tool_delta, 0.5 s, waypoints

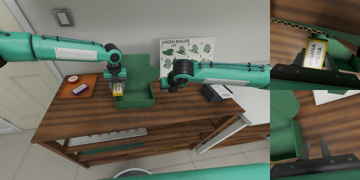R 176 419 422, -3 90 43, 100 0 6, 31. L -100 417 430, 0 100 -1, 99 0 13, 54. Base. Head -5 45. Camera 527, 0 71 71, 100 0 0

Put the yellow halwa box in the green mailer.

R500500500500500500500 L496624504500501504497 B500500500
